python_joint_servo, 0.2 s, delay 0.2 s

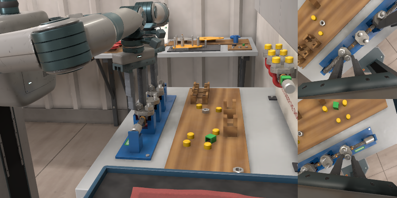R joints 99 27 -88 116 -81 92 -59, 503 -66 94, 0 0 -100, -53 -85 0, 32. L joints 95 35 -83 122 -82 96 -124, 492 124 93, 1 0 -100, -52 -85 0, 32. Torso joints 613. Camera 818 -1006 447, -27 91 -33, 96 26 -6
right.servo_j([1.720, 0.465, -1.543, 2.021, -1.410, 1.599, -1.027])
right.gripper.move(0.032)
left.servo_j([1.650, 0.604, -1.450, 2.121, -1.437, 1.677, -2.165])
left.gripper.move(0.032)
torso.move(0.613)

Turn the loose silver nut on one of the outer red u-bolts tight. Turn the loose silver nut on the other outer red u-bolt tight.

right.servo_j([1.687, 0.477, -1.495, 2.031, -1.426, 1.643, -2.039])
left.servo_j([1.705, 0.598, -1.516, 2.114, -1.411, 1.620, -1.157])
torso.move(0.611)
